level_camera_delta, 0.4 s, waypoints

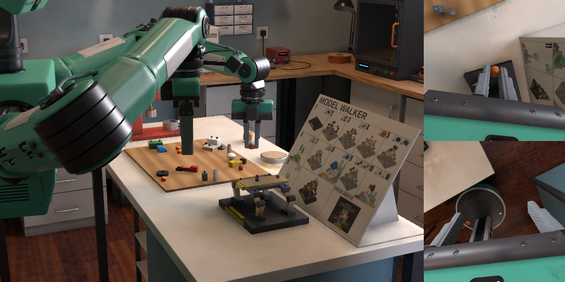R -51 315 1085, 0 100 0, 7 0 -100, 110. L 107 479 1596, -1 100 -1, 100 1 -9, 16. Base. Camera 1425, 0 28 96, 100 1 0

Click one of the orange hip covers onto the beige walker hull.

R500500499500500500500 L561503355500452500485 B500500500
